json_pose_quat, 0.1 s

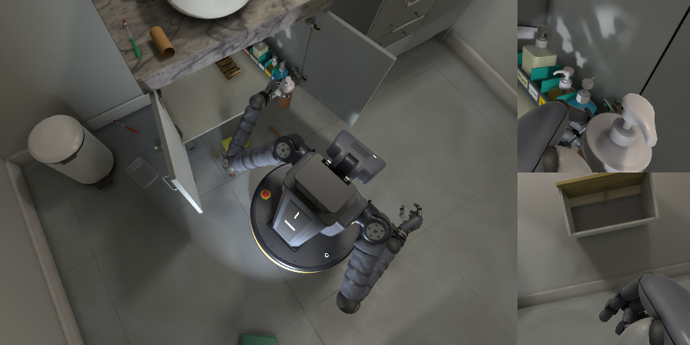R 357 -313 285, 74 49 -45, 67 -57 47, 22, tips 14 22 124, 15 73 125, 6 44 74, -10 40 66, -21 39 59. L 342 489 373, 69 -44 -57, -54 -84 0, 62, tips 15 -14 124, 21 -92 127, 3 -90 126, -12 -88 122, -28 -89 109. Base. Camera -373 -35 1621, 24 23 -94, 72 -69 1
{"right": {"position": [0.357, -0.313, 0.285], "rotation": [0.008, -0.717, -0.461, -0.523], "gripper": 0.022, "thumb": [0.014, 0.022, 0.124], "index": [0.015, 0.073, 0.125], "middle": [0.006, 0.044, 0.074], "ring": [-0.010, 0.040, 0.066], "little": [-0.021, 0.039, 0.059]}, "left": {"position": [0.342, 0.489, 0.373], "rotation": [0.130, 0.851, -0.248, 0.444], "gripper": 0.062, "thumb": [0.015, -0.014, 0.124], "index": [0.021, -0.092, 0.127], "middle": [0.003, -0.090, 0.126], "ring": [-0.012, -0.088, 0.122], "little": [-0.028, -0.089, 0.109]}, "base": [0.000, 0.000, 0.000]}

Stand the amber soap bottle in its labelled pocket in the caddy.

{"right": {"gripper": 0.021, "thumb": [0.015, 0.022, 0.124], "index": [0.015, 0.072, 0.125], "middle": [0.006, 0.043, 0.074]}, "left": {"position": [0.342, 0.489, 0.374], "rotation": [0.129, 0.851, -0.248, 0.445], "gripper": 0.047, "thumb": [0.018, -0.033, 0.121], "index": [0.021, -0.087, 0.127], "middle": [0.005, -0.076, 0.124], "ring": [-0.013, -0.086, 0.122], "little": [-0.028, -0.090, 0.109]}}
